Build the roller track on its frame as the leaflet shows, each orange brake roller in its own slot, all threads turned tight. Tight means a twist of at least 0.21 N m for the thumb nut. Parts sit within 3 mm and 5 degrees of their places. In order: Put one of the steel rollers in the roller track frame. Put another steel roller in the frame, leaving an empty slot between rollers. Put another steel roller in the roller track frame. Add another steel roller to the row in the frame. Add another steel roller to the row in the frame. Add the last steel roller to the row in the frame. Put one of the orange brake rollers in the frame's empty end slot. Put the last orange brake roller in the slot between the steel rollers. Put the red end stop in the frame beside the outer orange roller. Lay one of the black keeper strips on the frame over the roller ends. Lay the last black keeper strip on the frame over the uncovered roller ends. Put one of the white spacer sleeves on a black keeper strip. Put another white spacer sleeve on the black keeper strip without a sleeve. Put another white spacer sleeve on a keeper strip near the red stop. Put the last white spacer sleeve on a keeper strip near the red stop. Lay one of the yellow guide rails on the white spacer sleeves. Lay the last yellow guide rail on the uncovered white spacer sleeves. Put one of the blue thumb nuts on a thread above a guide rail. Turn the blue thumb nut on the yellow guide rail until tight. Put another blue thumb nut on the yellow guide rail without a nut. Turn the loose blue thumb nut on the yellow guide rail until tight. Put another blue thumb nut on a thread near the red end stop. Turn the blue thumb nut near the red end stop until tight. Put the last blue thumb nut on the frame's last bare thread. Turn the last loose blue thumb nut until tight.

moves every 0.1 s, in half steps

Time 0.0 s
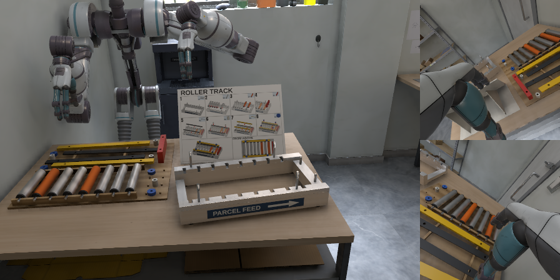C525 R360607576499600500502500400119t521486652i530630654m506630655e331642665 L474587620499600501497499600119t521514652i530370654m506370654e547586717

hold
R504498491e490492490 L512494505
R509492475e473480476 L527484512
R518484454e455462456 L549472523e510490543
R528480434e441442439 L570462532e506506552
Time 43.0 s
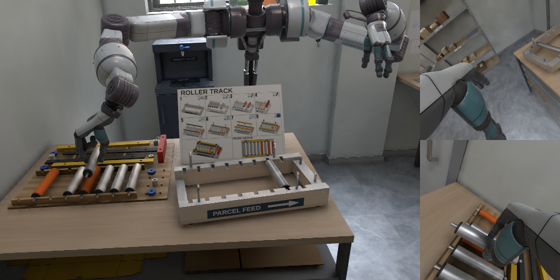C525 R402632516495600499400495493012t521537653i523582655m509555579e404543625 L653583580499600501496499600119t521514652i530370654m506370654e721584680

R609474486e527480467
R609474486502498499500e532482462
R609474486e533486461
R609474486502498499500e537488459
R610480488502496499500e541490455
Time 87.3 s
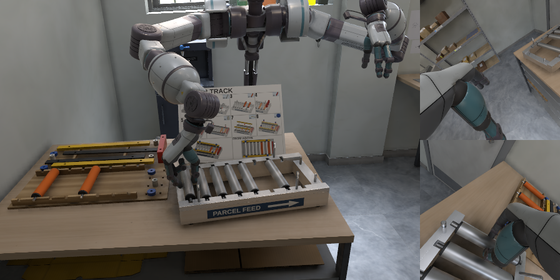C525 R479645493521598503403521484012t521536653i523582654m509555579e440550591 L653583580499600501496499600119t521514652i530370654m506370654e721584680

R500516500
R498516501
hold
hold
R500498500
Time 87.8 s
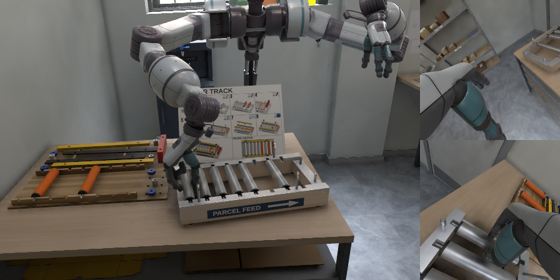C525 R478648493521598503403521484012t521536653i523582654m509555579e441552591 L653583580499600501496499600119t521514652i530370654m506370654e721584680

hold
R500500500t502515496i502485496
Rt501505499i501495499
Rt500499500i500501500
hold
Rt500499500
Ri500501500
Rt500498500i500502500
Rt500498500
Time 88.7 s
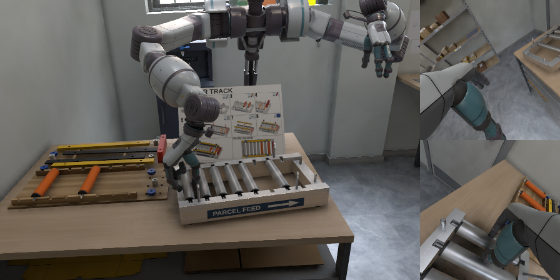C525 R478648493521598503403521484016t521533653i523585654m509555579e441552591 L653583580499600501496499600119t521514652i530370654m506370654e721584680

Rt500497500
Ri500499500
R500498500
R501482502t500498500
R503462501
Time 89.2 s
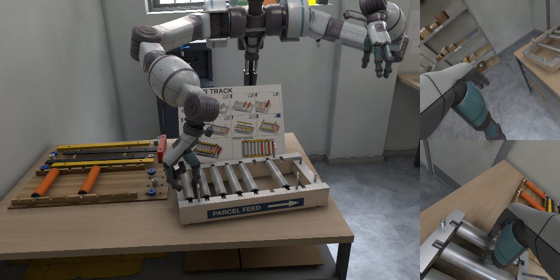C525 R478647493521598503403521484018t521531653i523585654m509555579e440552591 L653583580499600501496499600119t521514652i530370654m506370654e721584680

R502436499m500500501e493466504
R496418502t500499500i499501500m500499505e487454509
R480408504m500499508e478452514
R457416510501502502500t500498500i499503500m500499509e469458522
R428448514500502504500t500497500i499504500m499500507e457474530
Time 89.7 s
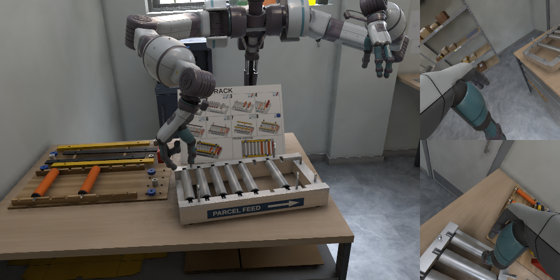C525 R474626494520598502403520485020t521530653i522586655m509554587e435541595 L654583580499600501496499600119t521514652i530370654m506370654e721584680

R406480520501502506500m499500503e451488536
R393502522501502506500m500500503e447498541
R395506521498502505500m500501503e448498542
R395512521498504505500e453502539
R393512522499504507500e456504540
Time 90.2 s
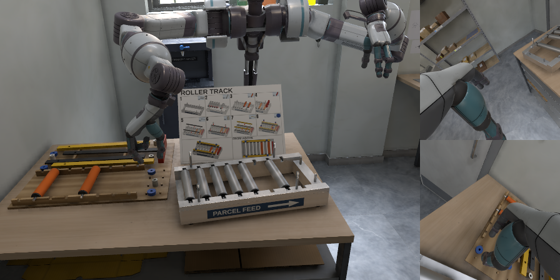C525 R447625499515599501402515487024t521527653i522590655m509554593e422539605 L653583580499600500496500600119t521514652i530370654m506370654e721584680

R396516523499502507500e460508536
R396518523499502507500e461508537
R396518523499504507500e464508538
R394520524499504507500e466508537
R395516521498502505500e467510536
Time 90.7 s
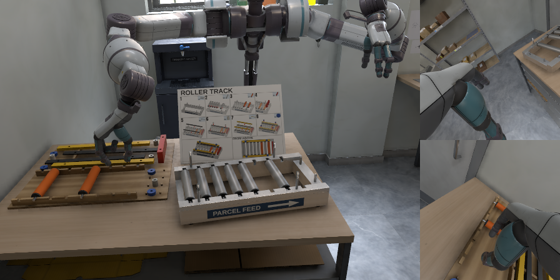C525 R419629505509600501401509489024t521527653i522590655m508555593e412541615 L653583580499600500496500600119t521514652i530370654m506370654e721584680

R396518523499502507500e471510534
R395516521498504508500e474508532
R396520523499504507500e479506528
R398518522499502507500
R396516523499502507500
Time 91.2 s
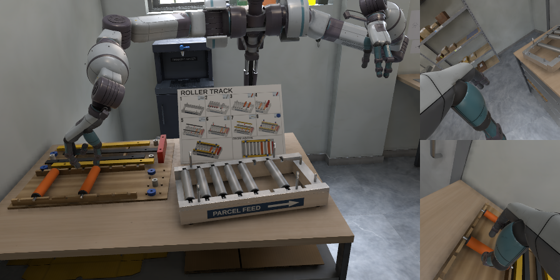C525 R392634511503600501400503492024t521527653i522590655m508555593e406544623 L653583580499600500496500600119t521514652i530370654m506370654e721584680

R396518523498504508500
R396518523498504508500e485510522
R398518522498502505500e488508516
R397516520498502505500e492510514
R401520520498504508500e494514510
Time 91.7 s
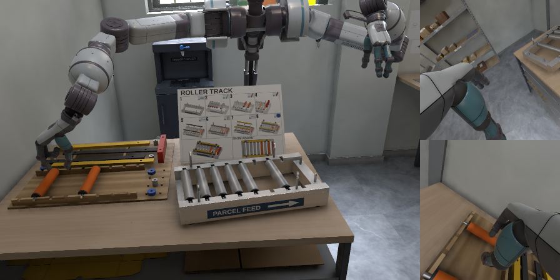C525 R364639517498600500400498494024t521527653i522590655m508555593e402547628 L653583580499600500496500600119t521514652i530370654m506370654e721584680

R412528519498502508500e497518504
R445540512
R477536504
R498528501
R502510499499502503500
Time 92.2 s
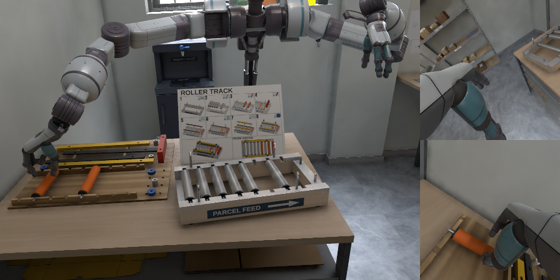C525 R351647520495600500400495495024t521527653i522590655m508555593e402552627 L653583580499600501496499600119t521514652i530370654m506370654e721584680

hold
hold
R500514500
R499526498
R499532498500498500500
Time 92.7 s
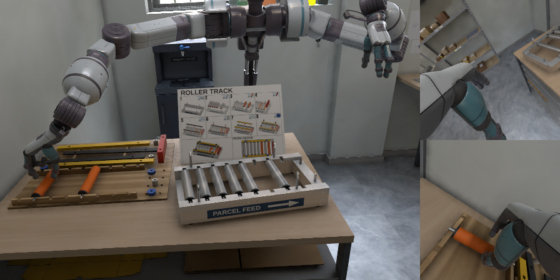C525 R351650520494600500400494496024t521527653i522590655m508555593e403553626 L653583580499600501496499600119t521514652i530370654m506370654e721584680

R499528498
R500524500
R502520499
hold
R500504500
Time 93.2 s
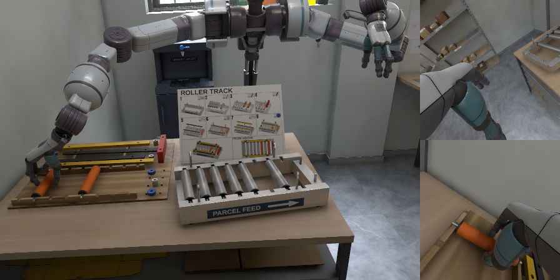C525 R351656520494600500400494495024t521527653i522590655m508555593e405556625 L653583580499600501496499600119t521514652i530370654m506370654e721584680

hold
Ri500499500
Rt501504500i501496500
hold
Ri500496500
Rt500503500i500496500
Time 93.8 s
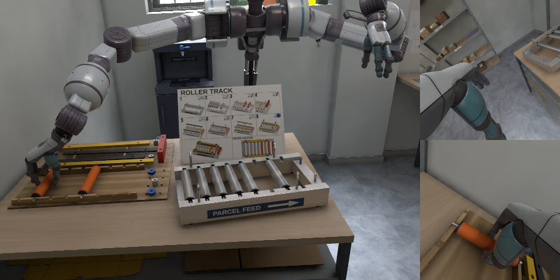C525 R351656520494600500400494495019t522531653i523585655m508555593e405556625 L653583580499600501496499600119t521514652i530370654m506370654e721584680

Ri500496500
Ri501496500
Rt500503501i500501500
hold
Rt500502500i500495499
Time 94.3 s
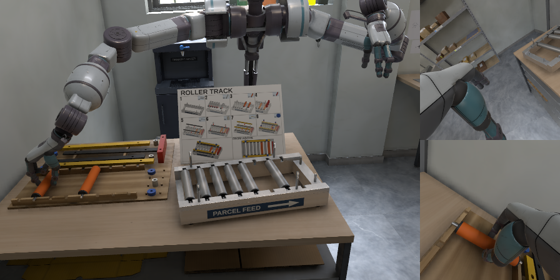C525 R351656520494600500400494495016t521533654i523585655m508555593e405556625 L653583580499600501496499600119t521514652i530370654m506370654e721584680

Rt501509497i502486497m500499497
Rt502518494i503479494m500499496
R500498500t502521494i503479494m500499496
R500480500t502521494i503479494m500500496
R503460501m500500496e491474509
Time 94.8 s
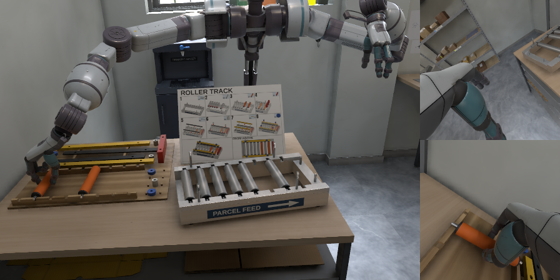C525 R350653520494600500400494495013t522534653i523581654m509554588e404556625 L653583580499600501496499600119t521514652i530370654m506370654e721584680

R514434501500494500500m500500496
R531422499501488497500m500500496
R554436498501478497500
R576462497501466497500m500500496
R587480496503462496500e477484538
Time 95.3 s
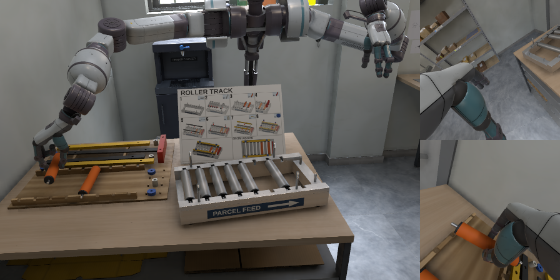C525 R364639519495600499403495476013t521534653i523581655m509554582e398548635 L653583580499600501496499600119t521514652i530370654m506370654e721584680

R587480493502462495500m500501497e482484533
R587480493502460495500e484486529
R587478496503460496500e487490526
R587480496502460495500e489492522
R587478496502462495500e492490518
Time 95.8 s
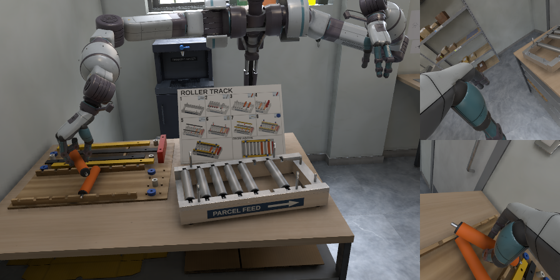C525 R387634518498600500418498443013t521534653i523581655m509555579e394544642 L653583580499600501496499600119t521514652i530370654m506370654e721584680

R587480493503462496500
R587480493503460496500
R587480493503460496500
R588478495503462496500
R588480495503462496500e501490497
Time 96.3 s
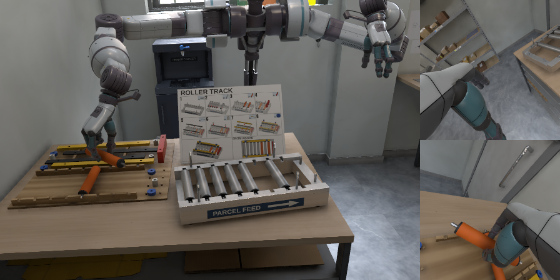C525 R410628516500600502443501418013t521534653i523581655m509555579e393543644 L653583580499600501496499600119t521514652i530370654m506370654e721584680

R587478493503460496500e503486494
R587478493504460495500e506488490
R589476492504462495500e507492487
R588484495504462498500e511492478
R590488494504460498500e510492481
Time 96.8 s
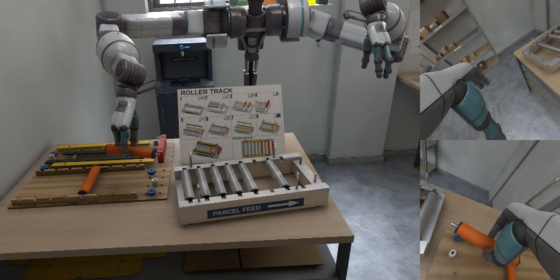C525 R434624515500600505475505403013t521534653i523581655m509555579e395541641 L653583580499600501496499600119t521514652i530370654m506370654e721584680

R589484492504462498500e513492477
R587490493504462498500e515492473
R590494494504462498500e518492470
R589492492504462498500e523492462
R590498494504460498500e525496459
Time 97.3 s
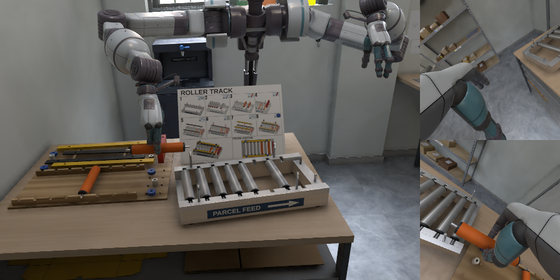C525 R457622513498600509511509401013t521534653i523581655m509555579e400538632 L653583580499600501496499600119t521514652i530370654m506370654e721584680

R591496491504460498500e526494460
R590498494504462500500e530496456
R590498494503462501500e532496455
R591498495503462501500e534498454
R592498493503462501500e537500452
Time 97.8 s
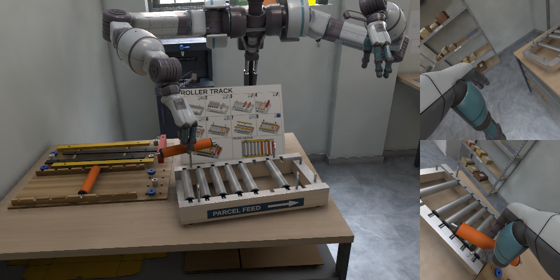C525 R481622512493599510545512411013t521534653i523581655m509555579e408537621 L653583580499600501496499600119t521514652i530370654m506370654e721584680

R592496493503462501500e543500449
R591498495503462501500e544502451
R591500495504462500500e546506452
R591500495503462501500e550508450
R592496493503462501500e554506450
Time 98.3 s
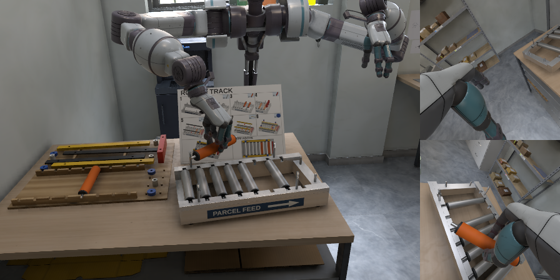C525 R505622510488599509573515433013t521534653i523581655m509555579e420538607 L653583580499600501496499600119t521514652i530370654m506370654e721584680

R591500495503462501500e555508451
R591496495501462502500
R592498497502462504500
R592498497502462504500e569512451
R591498495501462502500e572510453
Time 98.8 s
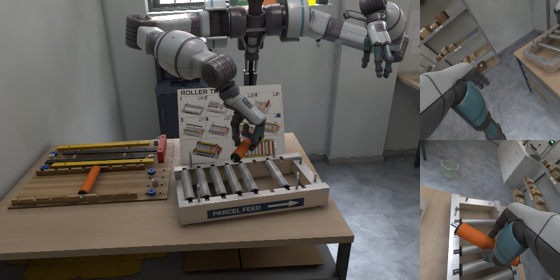C525 R529622508483598506591518463013t521534653i523581655m509555579e437541594 L653583580499600501496499600119t521514652i530370654m506370654e721584680

R591500495501462502500e576512456
R591498495502462504500e582512457
R592500497500462504500e584512458
R590500498499462503500e586514462
R589500496499462503500e592512463
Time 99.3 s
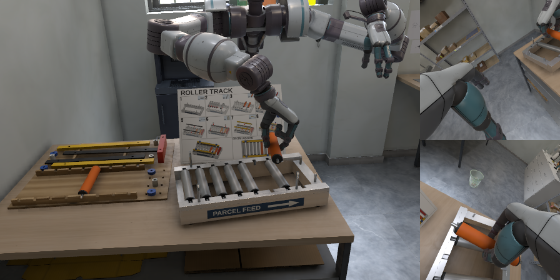C525 R553622507479598500598521497013t521534653i523581655m509555579e458545582 L653583580499600501496499600119t521514652i530370654m506370654e721584680

R587504496499464503500e593512469
R568532499500472504500
R545550498499480503500
R520562498
R504562500e512532498
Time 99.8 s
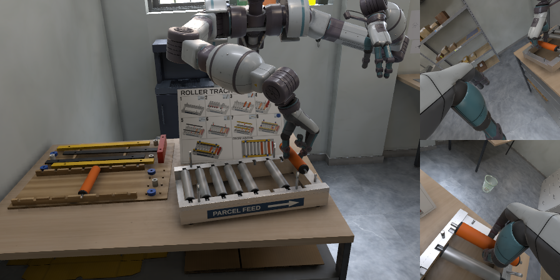C525 R566633506477597496596523516013t521534653i523581655m509555579e476552577 L654583580499600501496499600119t521514652i530370654m506370654e721584680

R498554501e506524499
R499546503e504522500
R500526500
hold
hold
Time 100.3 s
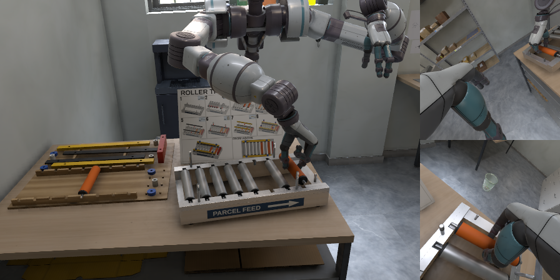C525 R566641506477597496596523516013t521534653i523581655m509555579e477557577 L654583580499600501496499600119t521514652i530370654m506370654e721584680

hold
R497508504
R497518504503500501500
R498522501
R500516500
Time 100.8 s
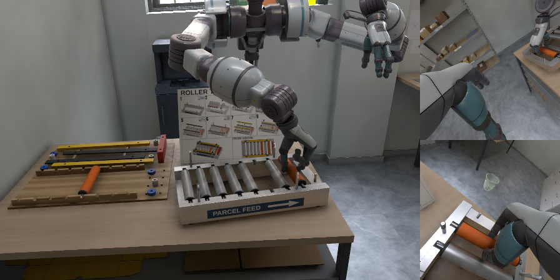C525 R565645506477597497596523516013t521534653i523581655m509555579e478559577 L653583580499600501496499600119t521514652i530370654m506370654e721584680

R500514500
R501514502
R501510502
hold
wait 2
R500500500t501510498i501489497
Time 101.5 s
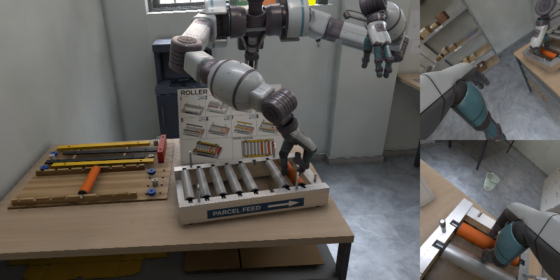C525 R565648507477597497596523516013t521534653i523581655m509555579e478561577 L653583580499600501496499600119t521514652i530370654m506370654e721584680

Rt500501500i500499500
Rt500499500i500501500
hold
Rt500500499i500501500
Rt500499500
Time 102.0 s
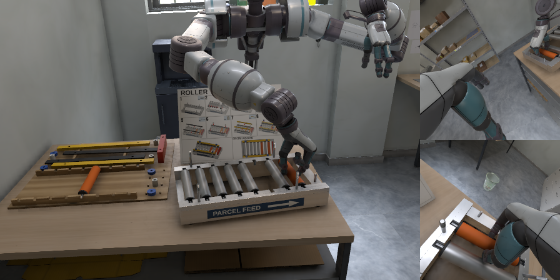C525 R565648507477597497596523516017t521532653i523584655m509555579e478561577 L653583580499600501496499600119t521514652i530370654m506370654e721584680

Rt500496500i499504500
hold
Rt500496500
Rt500496500i500501500
R497490499
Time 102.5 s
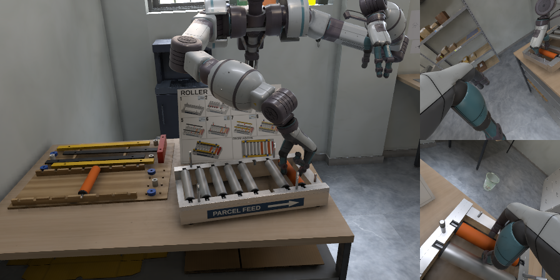C525 R566648507477597497596523516020t521530652i522586655m509555579e478561577 L653583580499600501496499600119t521514652i530370654m506370654e721584680

R497472499t501496501
R500444500t501496501e492464498
R501418502t500499500m500500502e490448499
R486406503t500502500i500501500m500499507e472446504
R457412505497500499500m500500507e447452511
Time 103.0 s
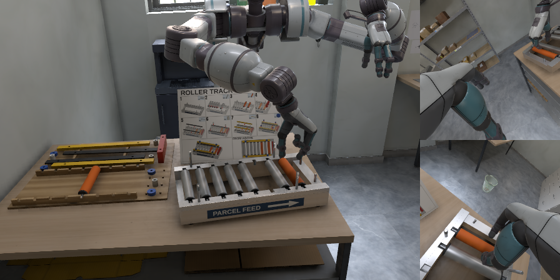C525 R563629507477597496596523516023t522528653i522587655m509554584e475551577 L654583580499600501496499600119t521514652i530370654m506370654e721584680

R427440508498500496500t499500500i500502500m500500508e422468520
R401466507497502495500t500499500m500500506e405484531
R384494509497502495500m500499504e399502537
R381500508496502493500t500499500m500500503e400506542
R384502509498502492500e404506546
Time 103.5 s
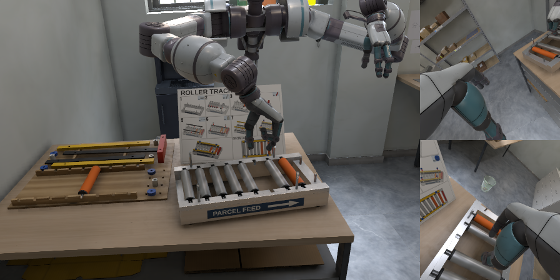C525 R536624509482598492597519514024t521527653i522589655m509554592e450547586 L653583580499600500496499600119t521514652i530370654m506370654e721584680

R384500509497502495500e412506548
R384500509497502495500e416506551
R384500509497502495500e422506552
R382502510497500495500e425508555
R384498509497500495500e431506556
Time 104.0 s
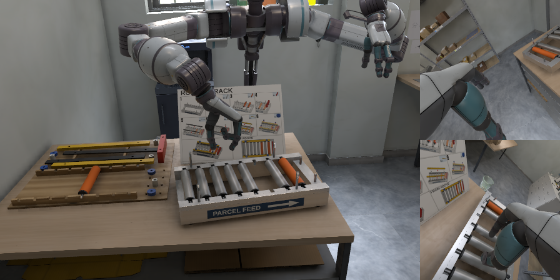C525 R506623512487599488598514512024t521527653i522589655m509554592e428549600 L653583580499600500496500600119t521514652i530370654m506370654e721584680

R385502511497502495500e437508555
R384502509495502496500e441508555
R384498509495502496500e444506556
R385500511497502495500e449508553
R384502509497502495500e456508552
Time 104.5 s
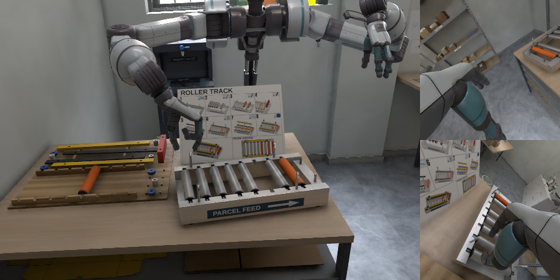C525 R475623515492599485599509510024t521527653i522589655m509554592e412551615 L653583580499600501496499600119t521514652i530370654m506370654e721585680

R384500509495502496500e459506550
R384506509495502496500e464506547
R385514511497502495500e470508541
R386514508494502494500e473508538
R386520508495502496500e478512535
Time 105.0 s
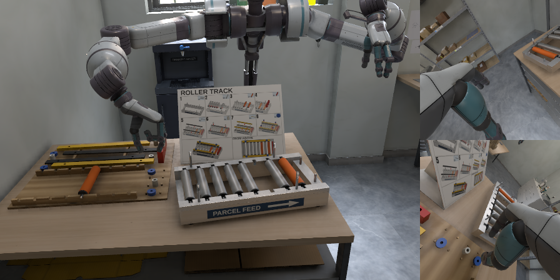C525 R445626517497598480600504508024t521527653i522589655m509554592e403553627 L653583580499600500496499600119t521514652i530370654m506370654e721584680

R387526510495502496500e481514528
R388526509495502496500e487512523
R388534509495502496500e492516518
R390530508495502496500e495516512
R388532509495504496500e498518505
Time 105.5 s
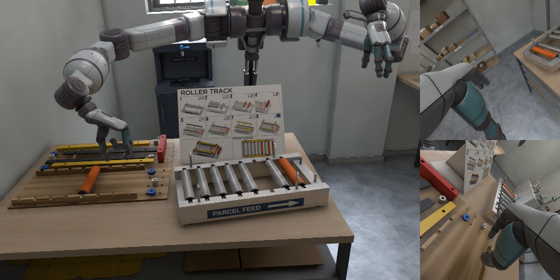C525 R415634519502597477600499506024t521527653i522589655m509554592e399557633 L653583580499600501496499600119t521514652i530370654m506370654e721584680

R388530509495504496500e504518498
R391530510494502497500e509518488
R396540510495502498500e517526477
R421542505497502499500e523528471
R458548503e522528474
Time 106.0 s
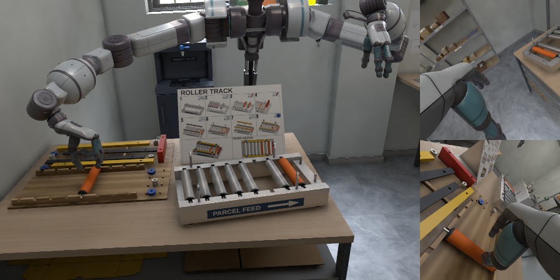C525 R390643522506596473600495504024t521527653i522589655m509554592e403564629 L653583580499600501496499600119t521514652i530370654m506370654e721584680

R488538500e515518485
R499518498499500503500
hold
hold
hold
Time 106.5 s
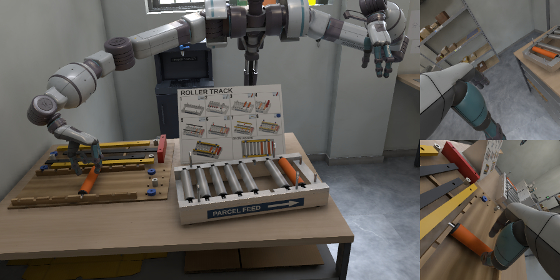C525 R389647522505596472600496505024t521527653i522589655m509554592e405566627 L653583580499600500496499600119t521514652i530370654m506370654e721584680

R500514500502500499500
R497528499
R497534499502500499500
R499530498
R500526500
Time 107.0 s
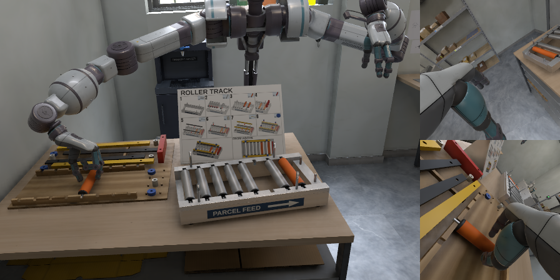C525 R389654521506596473600495505024t521527653i522589655m509554592e408570623 L653583580499600501496499600119t521514652i530370654m506370654e721584680

R498520501
R501512502
hold
hold
Rt500501500i500498500
Rt500505500i500495500
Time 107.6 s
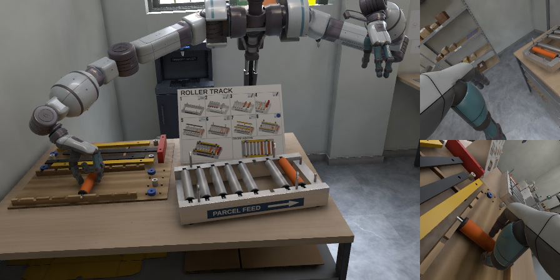C525 R389656522506596473600495505024t521527653i522589655m509554592e409572623 L653583580499600501496499600119t521514652i530370654m506370654e721584680

Ri500495500
Rt500504500i501495500
Rt500503500i501495500
Rt500503500i500498500
Rt500504500i499500500
Ri500494499
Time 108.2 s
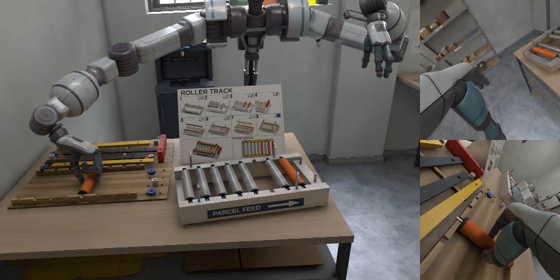C525 R389656522506596473600495504016t522533653i523583655m509554592e409572623 L653583580499600501496499600119t521514652i530370654m506370654e721584680

Rt501511497i502485496m500500497
Rt502518495i504478494m500499496
R499498498t502520494i504477493m500500496
R499482498t502521494i504477493m500500496
R500462500t501521494m500500496
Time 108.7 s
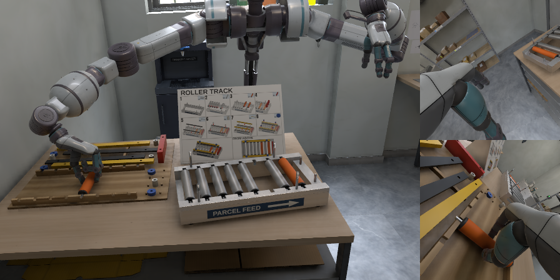C525 R389655521506596473600495504013t522534653i524581655m509554588e409571623 L653583580499600501496499600119t521514652i530370654m506370654e721584680

R509434500m500500496e472458527
R524418498m500500496e466450534
R555424497e467456539
R585442492500498500500m500500496e474468535
R599456489500496500500e481476524
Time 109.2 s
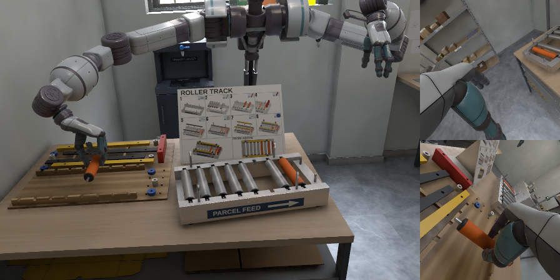C525 R400638520505596473600496505013t521534653i524581655m509554582e401561632 L653583580499600500496500600119t521514652i530370654m506370654e721584680

R601460488e486482517
R601458488t503522494m500502498e491484509
R601454488499496498500e496484502
R602460490e501486493
R605468488e504490491
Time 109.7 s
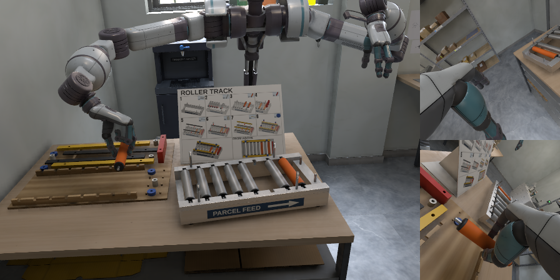C525 R426627517505596473600497507014t522534653i524581655m509556578e399556634 L653583580499600501496499600119t521514652i530370654m506370654e721584680

R604472486499498498500e508492482
R607478487499496498500e513494477
R608488489e515498473
R610490488499496498500e519498472
R608496489e521500468
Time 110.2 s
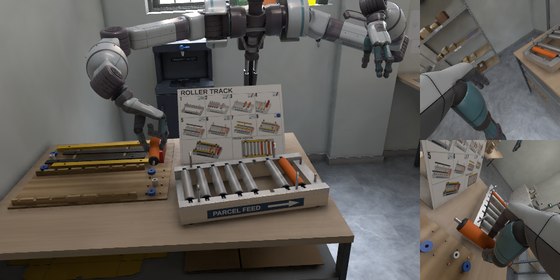C525 R455623513506596473599497510014t522534653i524581655m509556578e402554628 L653583580499600501496499600119t521514652i530370654m506370654e721584680

R607496487500498500500e525500463
R607498487500498500500e527500462
R610498488499496498500e531500460
R608500489e532502459
R608496489500498500500e538500456
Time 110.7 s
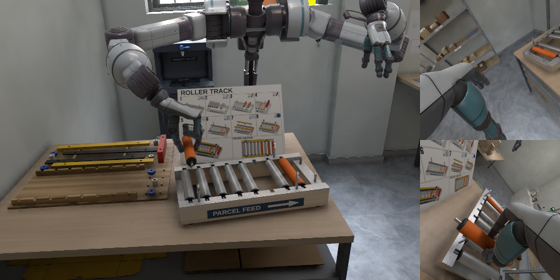C525 R484622510507596473599497512014t522534653i524581655m509556578e410554617 L653583580499600501496499600119t521514652i530370654m506370654e721584680

R608498489500498500500e541500455
R610496488499496498500e543498454
R608500489e546498452
R607498487498498501500e551498451
R607496487498498501500e555496454
